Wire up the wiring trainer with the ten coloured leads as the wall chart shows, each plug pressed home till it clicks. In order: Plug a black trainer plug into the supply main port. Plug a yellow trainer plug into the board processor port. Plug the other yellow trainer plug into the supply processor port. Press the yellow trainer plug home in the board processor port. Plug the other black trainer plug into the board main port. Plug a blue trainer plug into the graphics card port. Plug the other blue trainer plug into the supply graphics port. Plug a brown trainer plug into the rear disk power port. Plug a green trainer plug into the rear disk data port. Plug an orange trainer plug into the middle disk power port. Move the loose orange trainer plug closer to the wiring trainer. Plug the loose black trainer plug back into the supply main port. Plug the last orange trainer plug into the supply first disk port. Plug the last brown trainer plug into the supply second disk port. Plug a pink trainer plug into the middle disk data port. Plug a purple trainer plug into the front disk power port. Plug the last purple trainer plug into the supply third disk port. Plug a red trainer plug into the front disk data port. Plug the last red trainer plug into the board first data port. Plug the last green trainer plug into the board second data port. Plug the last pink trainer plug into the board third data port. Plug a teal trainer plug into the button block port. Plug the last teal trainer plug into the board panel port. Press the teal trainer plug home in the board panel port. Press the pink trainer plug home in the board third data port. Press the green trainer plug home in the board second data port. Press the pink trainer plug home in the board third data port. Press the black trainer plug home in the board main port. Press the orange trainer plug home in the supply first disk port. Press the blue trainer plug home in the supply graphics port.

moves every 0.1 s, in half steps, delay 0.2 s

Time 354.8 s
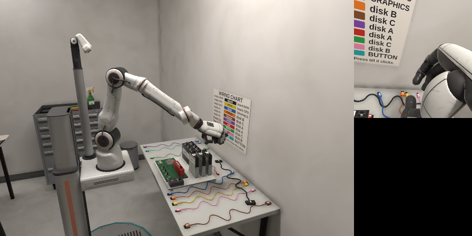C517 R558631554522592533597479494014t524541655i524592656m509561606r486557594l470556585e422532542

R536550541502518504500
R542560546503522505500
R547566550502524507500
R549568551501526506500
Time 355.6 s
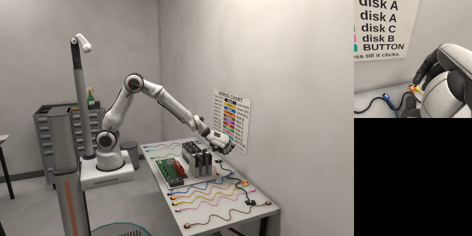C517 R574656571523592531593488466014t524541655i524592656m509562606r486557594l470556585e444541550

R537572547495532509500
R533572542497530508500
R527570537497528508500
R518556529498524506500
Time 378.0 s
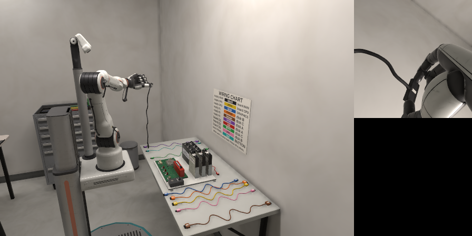C517 R451559663596505527473500596028t523533658i523600657m509564589r485561579l469559572e400535512

R477504487499498502500
R485500490
R494500495
R500500497500500500500
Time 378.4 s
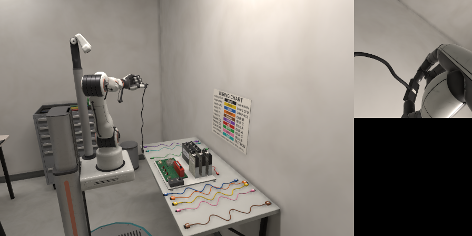C517 R443560660595506531469500595028t523533658i523600657m509564589r485561579l469559572e403538507

hold
hold
Rt502523491i503481494
hold
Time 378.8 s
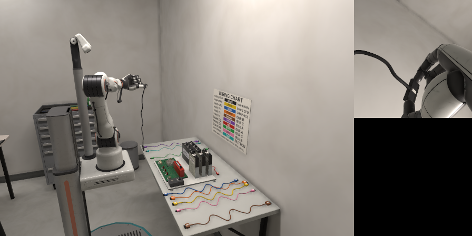C517 R442560660595506531469500595028t523533658i523600657m509564589r485561579l469559572e404538507

R504500498
R505500497
hold
Ri504479492
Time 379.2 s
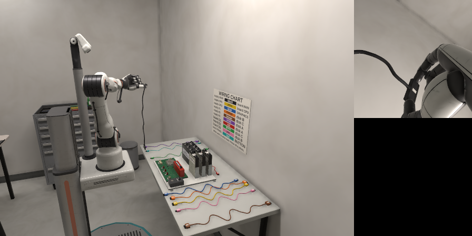C517 R442560659595506531469500595027t523534657i523601658m509564589r485561579l469559572e404538507

hold
hold
hold
hold
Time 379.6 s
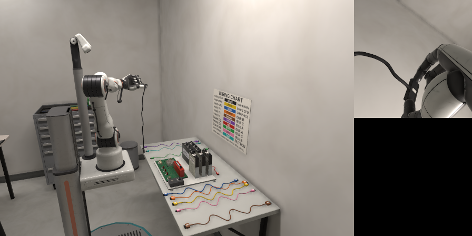C517 R442560659595506531469500595027t523534657i524601659m509564589r485561579l469559572e403538506

hold
hold
hold
hold
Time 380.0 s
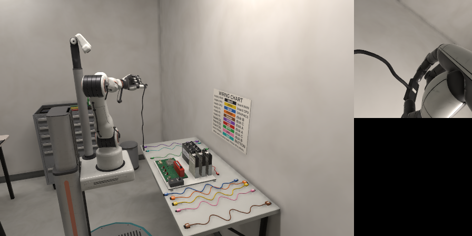C517 R442560659595506531469500595027t523534657i524601659m509564589r485561579l469559572e403538506

hold
hold
hold
hold
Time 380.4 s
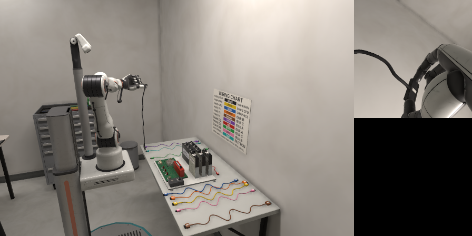C517 R442560659595506531469500595027t523534657i524601659m509564589r485561579l469559572e403538506

hold
hold
hold
hold
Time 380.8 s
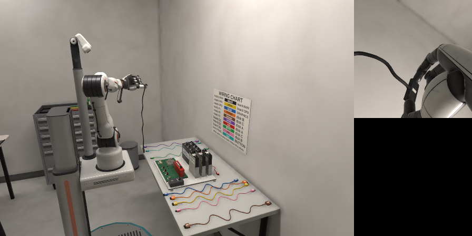C517 R442560659595506531469500595027t523534657i524601659m509564589r485561579l469559572e403538506

hold
hold
hold
hold
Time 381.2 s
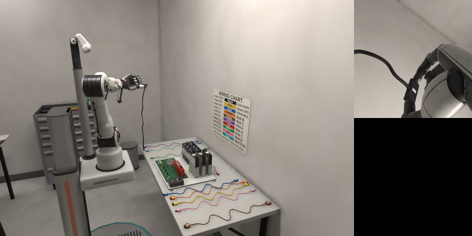C517 R442560659595506531469500595027t523534657i524601659m509564589r485561579l469559572e403538506

hold
hold
hold
hold
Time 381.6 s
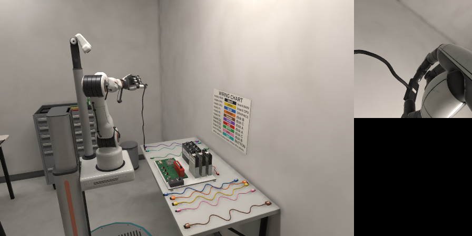C517 R442560659595506531469500595027t523534657i524601659m509564589r485561579l469559572e403538506

hold
Rt502521493i503479491
hold
hold
